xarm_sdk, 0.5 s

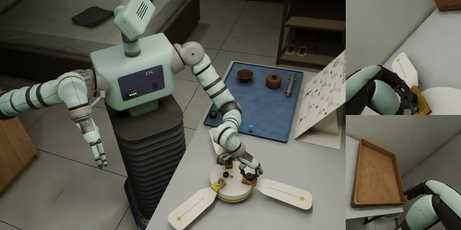R 471 -242 1231, 0 0 -100, 100 0 0, 81, tips 13 -10 103, 18 89 104, 3 90 105. L 535 247 906, 0 0 -100, -67 -74 0, 23, tips 13 -21 104, 18 -57 105, 3 -57 105. Base. Camera 1167 -215 1938, -71 21 -67, 37 92 -10
right.set_servo_cartesian([471.2, -242.4, 1230.5, 179.9, -0.1, 90.0])
right.set_gripper_position(850)
right.move_thumb(12.6, -10.3, 103.3)
right.move_index(17.8, 89.0, 104.3)
right.move_middle(3.4, 89.6, 105.3)
left.set_servo_cartesian([534.9, 246.6, 905.7, -180.0, -0.2, -42.1])
left.set_gripper_position(240)
left.move_thumb(13.0, -21.3, 103.8)
left.move_index(17.6, -56.6, 105.2)
left.move_middle(3.4, -56.7, 104.7)
base.move(0.0, 0.0, 0.0)

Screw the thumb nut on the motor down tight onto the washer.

right.set_servo_cartesian([470.1, -240.3, 1231.4, 179.8, 0.0, 90.0])
left.set_servo_cartesian([534.3, 248.6, 903.2, -180.3, 0.1, -98.1])
left.set_gripper_position(52)
left.move_thumb(14.4, -43.4, 96.6)
left.move_index(17.2, -41.5, 99.7)
left.move_middle(4.1, -48.3, 101.9)
base.move(0.0, -0.1, 0.0)
